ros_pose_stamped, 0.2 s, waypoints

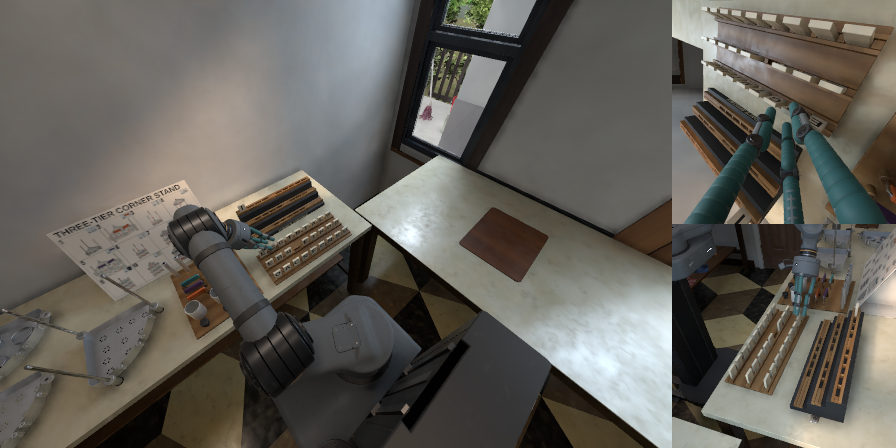R 590 -24 73, -2 -59 -81, -85 43 -29, 26. Base. Camera -2 118 828, 49 -42 -76, -65 -76 0
pose: {position: {x: 0.5901, y: -0.0237, z: 0.0729}, orientation: {x: 0.462, y: -0.830, z: 0.266, w: 0.161}}
gripper: {position: 0.0261}
base: {forward: 0.0000, left: 0.0000, turn_left: 0.000}

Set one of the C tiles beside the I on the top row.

pose: {position: {x: 0.5891, y: -0.0302, z: 0.0621}, orientation: {x: 0.462, y: -0.831, z: 0.265, w: 0.161}}
base: {forward: 0.0001, left: 0.0001, turn_left: 0.000}
